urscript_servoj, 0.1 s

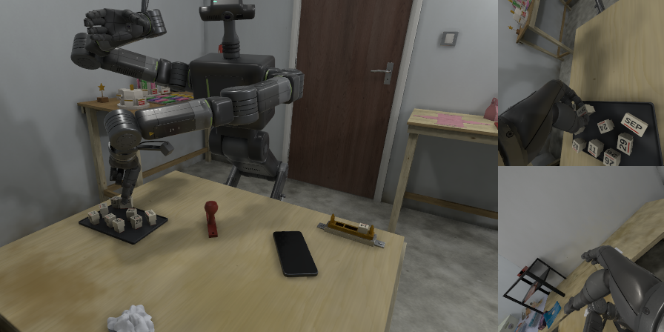R joints 121 47 -71 131 -140 86 -21, 512 -102 486, 72 68 -13, 69 -72 3, 96, tips 15 -12 123, 21 106 124, 4 106 125, -13 107 122, -28 104 102. L joints 97 -6 -97 36 123 -83 -117, 578 -78 48, 24 -12 -96, 85 50 15, 6, tips 15 -32 124, 16 -61 125, 7 -44 65, -9 -41 58, -21 -41 52. Torso joints 167. Camera 1159 486 439, -87 -32 -36, -36 93 3
servoj([2.1159, 0.8173, -1.2388, 2.2824, -2.4465, 1.4988, -0.3671]) # right
rq_move(0) # right
set_thumb([0.015, -0.012, 0.123]) # right
set_index([0.021, 0.106, 0.124]) # right
set_middle([0.004, 0.106, 0.125]) # right
set_ring([-0.013, 0.107, 0.122]) # right
set_little([-0.028, 0.104, 0.102]) # right
servoj([1.6906, -0.1013, -1.6851, 0.6227, 2.1554, -1.4469, -2.0483]) # left
rq_move(240) # left
set_thumb([0.015, -0.032, 0.124]) # left
set_index([0.016, -0.061, 0.125]) # left
set_middle([0.007, -0.044, 0.065]) # left
set_ring([-0.009, -0.041, 0.058]) # left
set_little([-0.021, -0.041, 0.052]) # left
set_torso([0.167])

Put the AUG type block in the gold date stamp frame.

servoj([2.1162, 0.8161, -1.2392, 2.2822, -2.4468, 1.4996, -0.3668]) # right
servoj([1.7318, -0.0280, -1.6578, 0.7483, 2.1588, -1.4087, -1.9115]) # left
rq_move(255) # left
set_thumb([0.017, -0.044, 0.120]) # left
set_index([0.017, -0.050, 0.122]) # left
set_middle([0.007, -0.044, 0.063]) # left
set_ring([-0.010, -0.041, 0.056]) # left
set_little([-0.021, -0.041, 0.051]) # left
